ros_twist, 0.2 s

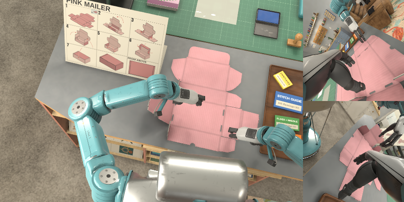R 398 -198 51, 18 -22 -96, 17 97 -18, 96, tips 16 -12 123, 21 106 124, 4 107 125. L 473 57 110, 21 -3 -98, -18 98 -7, 69, tips 15 -5 124, 21 -89 125, 4 -89 125. Base. Camera -19 97 1283, 37 8 -93, 22 -97 1

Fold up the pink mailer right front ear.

right_twist: {linear: {x: -0.075, y: -0.157, z: -0.023}, angular: {x: -0.22, y: 0.03, z: 0.00}}
right_gripper: {position: 0.096}
right_thumb: {thumb_x: 0.000, thumb_y: 0.000, thumb_z: 0.000}
right_index: {index_x: 0.000, index_y: 0.000, index_z: 0.000}
right_middle: {middle_x: 0.000, middle_y: 0.000, middle_z: 0.000}
left_twist: {linear: {x: 0.000, y: -0.156, z: -0.130}, angular: {x: 0.16, y: 0.02, z: 0.00}}
left_gripper: {position: 0.069}
left_thumb: {thumb_x: 0.000, thumb_y: 0.000, thumb_z: 0.000}
left_index: {index_x: 0.000, index_y: 0.000, index_z: 0.000}
left_middle: {middle_x: 0.000, middle_y: 0.000, middle_z: 0.000}
cmd_vel: {linear: {x: 0.000, y: 0.000}, angular: {z: 0.00}}
